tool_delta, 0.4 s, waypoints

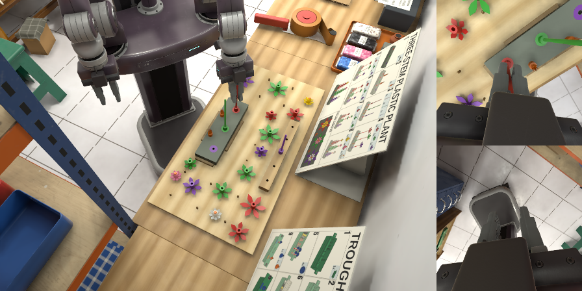R -317 738 588, 4 99 -14, -97 0 -26, 32. L 46 773 616, 8 97 -25, -95 0 -30, 8. Camera 873, -1 87 50, 100 1 0

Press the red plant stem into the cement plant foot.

R500500500 L499500501500501500524
